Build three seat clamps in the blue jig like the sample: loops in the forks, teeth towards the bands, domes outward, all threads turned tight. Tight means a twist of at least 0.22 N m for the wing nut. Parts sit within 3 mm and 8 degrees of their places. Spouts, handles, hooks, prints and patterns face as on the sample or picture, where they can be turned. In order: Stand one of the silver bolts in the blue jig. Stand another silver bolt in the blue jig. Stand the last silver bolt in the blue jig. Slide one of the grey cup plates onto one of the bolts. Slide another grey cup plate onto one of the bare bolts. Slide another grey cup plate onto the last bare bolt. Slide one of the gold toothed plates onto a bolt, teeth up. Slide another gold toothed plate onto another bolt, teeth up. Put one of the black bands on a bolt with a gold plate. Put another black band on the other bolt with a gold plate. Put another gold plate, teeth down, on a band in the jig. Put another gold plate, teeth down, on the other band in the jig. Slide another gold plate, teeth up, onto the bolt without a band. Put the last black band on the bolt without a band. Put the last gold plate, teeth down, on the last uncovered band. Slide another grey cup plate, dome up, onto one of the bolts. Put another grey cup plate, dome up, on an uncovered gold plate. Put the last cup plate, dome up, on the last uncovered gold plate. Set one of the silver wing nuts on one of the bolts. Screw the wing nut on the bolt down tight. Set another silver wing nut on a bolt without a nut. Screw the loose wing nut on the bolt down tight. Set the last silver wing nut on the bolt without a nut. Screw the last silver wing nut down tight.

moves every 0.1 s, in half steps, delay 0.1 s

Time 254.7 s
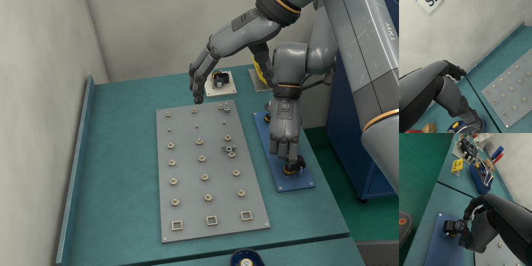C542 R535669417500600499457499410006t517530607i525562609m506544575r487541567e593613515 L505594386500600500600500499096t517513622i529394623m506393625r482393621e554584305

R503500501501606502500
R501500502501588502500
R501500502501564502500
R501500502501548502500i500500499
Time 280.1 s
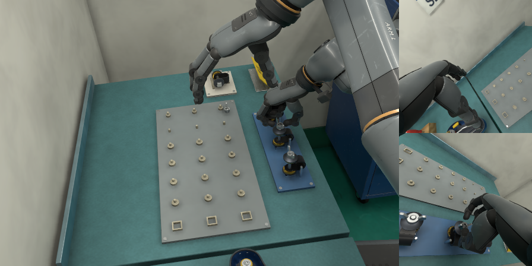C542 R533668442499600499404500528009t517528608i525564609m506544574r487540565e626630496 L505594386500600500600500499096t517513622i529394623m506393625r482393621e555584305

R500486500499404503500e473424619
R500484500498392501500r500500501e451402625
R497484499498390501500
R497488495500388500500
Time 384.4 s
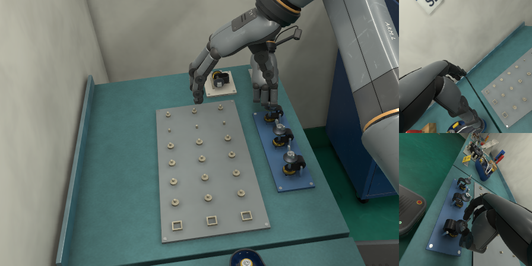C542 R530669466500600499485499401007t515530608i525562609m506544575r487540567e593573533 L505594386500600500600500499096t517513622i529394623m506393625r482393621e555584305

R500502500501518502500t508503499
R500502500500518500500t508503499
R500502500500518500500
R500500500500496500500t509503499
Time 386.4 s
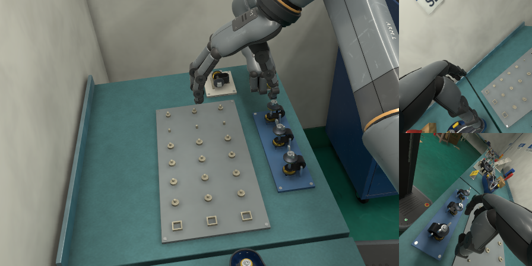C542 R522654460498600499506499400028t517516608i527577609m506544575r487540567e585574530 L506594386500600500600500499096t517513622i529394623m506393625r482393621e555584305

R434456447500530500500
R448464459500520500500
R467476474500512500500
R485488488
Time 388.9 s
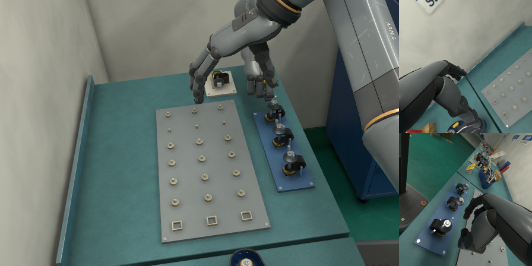C542 R526662465498600499517499401011t517527607i526565609m506544575r487540567e586576530 L506594386500600500600500499096t517513622i529394623m506393625r482393621e555584305

R525506498500412500500e452528476
R523508500501416502500e454524475
R522516501503428501500
R517524501502448499500
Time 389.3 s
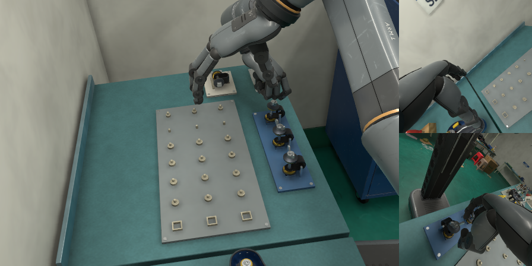C542 R531664465498600498571500430011t517527607i526565609m506544575r487540567e578581526 L505594386500600500600500499096t517513622i529394623m506393625r482393621e555584305

R510528501502472499500
R503528501
R500518500
hold
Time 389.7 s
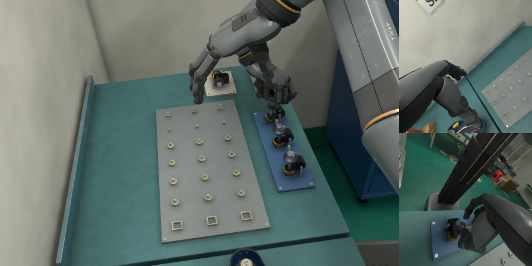C542 R533670465499600499583500444011t517527607i526565609m506544575r487540567e576585524 L505594386500600500600500499096t517513622i529394623m506393625r482393621e555584305

hold
Ri500499500
Rt500505500i499495500
hold
Ri499495500
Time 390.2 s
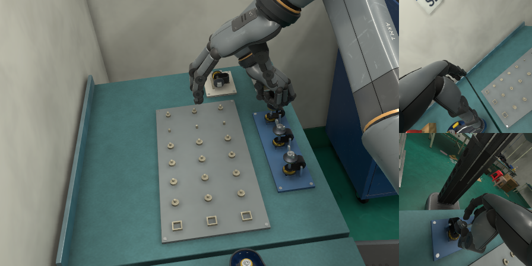C542 R533670465499600499583501444005t517531608i525561609m506544575r487540567e576585524 L505594386500600500600500499096t517513622i529394623m506393625r482393621e555584305

Ri499495500
Rt500501500i500499500
Rt501499499i500498498m500500499r500500499
Rt501501498i500497497m500500497r500500497
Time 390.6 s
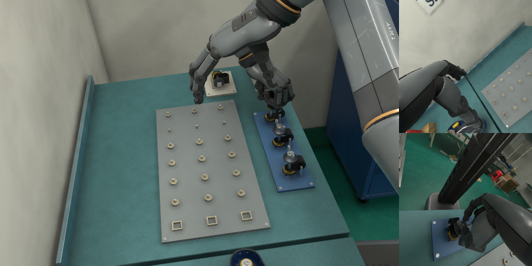C542 R533669465499600499583501444004t517531608i525559609m506544575r487540567e576585524 L506594386500600500600500499096t517513622i529394623m506393625r482393621e555584305

Ri500497498
Rt500504499i500496499m500500497r500500497
Rm500500497r500500497
Rm500500497r500500497
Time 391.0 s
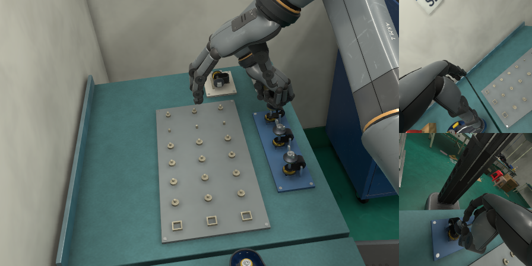C542 R533669465499600499583501444004t517531607i525558609m506544571r487540563e576585524 L505594386500600500600500499096t517513622i529394623m506393625r482393621e555584305

Rm500500497r500500497
Rm500500497r500500497
Rm500500497r500501498
R496500500
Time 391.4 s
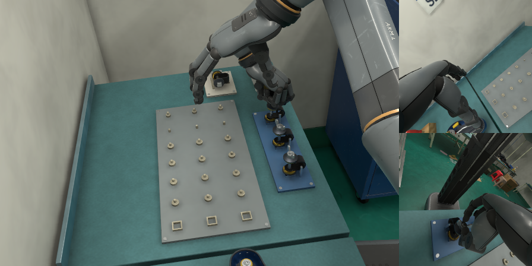C542 R533669465499600499583501444004t517531607i525558609m506544567r487541559e576585524 L505594386500600500600500499096t517513622i529394623m506393625r482393621e555584305

R493502500
R493502500
R494502501
R494502501
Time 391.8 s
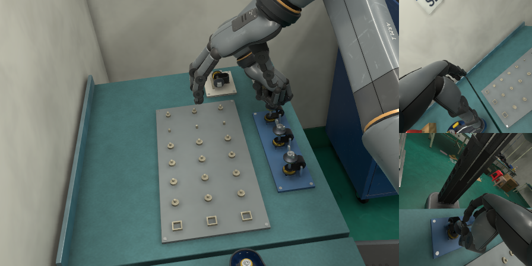C542 R531669465499600499583501444004t517531608i525558609m506544566r487541559e575585523 L506594386500600500600500499096t517513622i529394623m506393625r482393621e555584305

R494502501
R493502500
hold
hold
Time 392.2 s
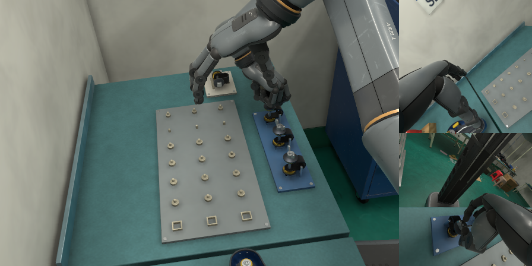C542 R530669465499600499583501444004t517531608i525557608m506544566r487541559e574586523 L506594386500600500600500499096t517513622i529394623m506393625r482393621e555584305

Rm500501499r500501499
Rt500502499i500499500m500500499
Rt500499500i500501500m500499500r500499500
Rm500499501r500499501
Rt500498500i500502500
Rt500497500i500503500
Rt500496500i500504500
Rt500492501i501511501m500500504r500499503
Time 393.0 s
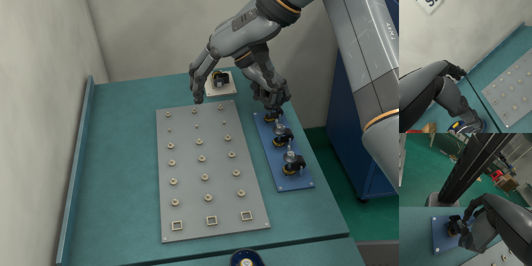C542 R530670465499600499583501444007t517528608i525560608m506544566r487541559e574586523 L505594386500600500600500499096t517513622i529394623m506393625r482393621e555584305

R500500500t500488502i501515501m500500506r500499505
Rt500491500m500500506r500499506
Ri501507500m500500504
Rm500500503r500500503
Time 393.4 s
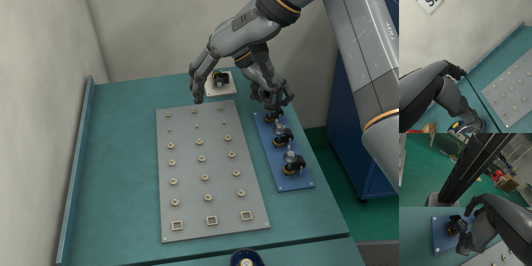C542 R530670465499600499583501444025t517517609i526574609m506543572r487540564e574586523 L505594386500600500600500499096t517513622i529394623m506393625r482393621e555584305

Ri500501500
hold
hold
R500486500
R500466500
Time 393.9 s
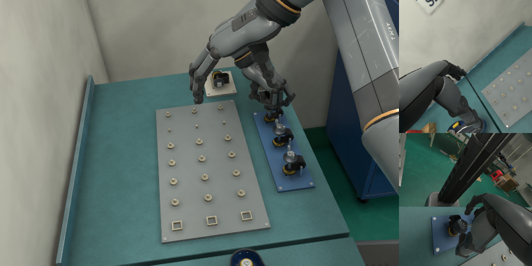C542 R530669465499600499583501444027t517516608i527577609m506543575r487540567e574586523 L505594386500600500600500499096t517513622i529394623m506393625r482393621e555584305

R494450494500510500500
R487444487500528500500
R478450481500544500500
R468462475499552498500
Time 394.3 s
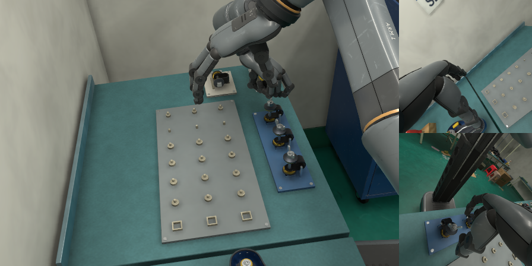C542 R527658463498600500571501429027t517516608i527577609m506543575r487540567e576580525 L505594386500600500600500499096t517513622i529394623m506393625r482393621e555584305

R462472474499554498500
R464476476498556501500e506486506
R465478475498556501500e510484508
R465476475500556500500e510484508
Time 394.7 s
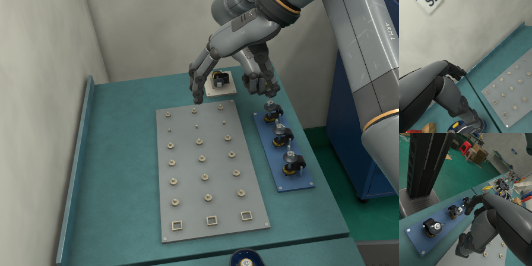C542 R519652457499600499537500407027t517516608i527577609m506543575r487540567e578578527 L505594386500600500600500499096t517513622i529394623m506393625r482393621e555584305

R464476473500556500500e506484506
R461474472498556501500
R463474471498550501500
R464476473498540501500
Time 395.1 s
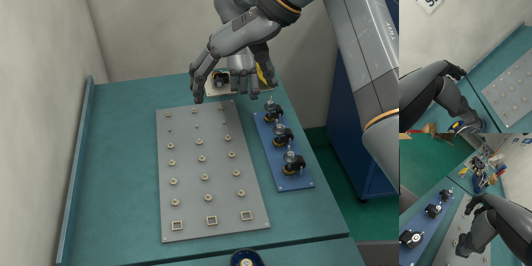C542 R512647452499600499502499400027t517516608i527577609m506543575r487540567e578575527 L505594386500600500600500499096t517513622i529394623m506393625r482393621e555584305

R476484480500524500500
R490492492500510500500
R499498498
hold
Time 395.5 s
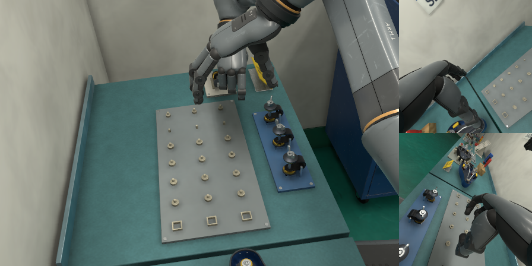C542 R508644449499600499486499401027t517516608i527577609m506543575r487540567e577575527 L505594386500600500600500499096t517513622i529394623m506393625r482393621e555584305

hold
hold
hold
hold
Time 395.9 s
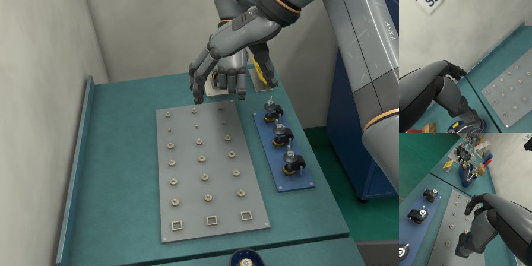C542 R508645449499600499486499401027t517516608i527577609m506543575r487540567e577575527 L505594386500600500600500499096t517513622i529394623m506393625r482393621e555584305

hold
hold
hold
hold
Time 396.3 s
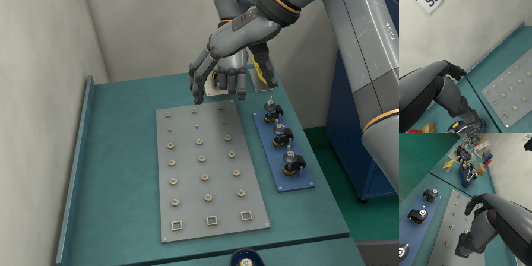C542 R508645449499600499486499401027t517516608i527577609m506543575r487540567e577575527 L505594386500600500600500499096t517513622i529394623m506393625r482393621e555584305

done
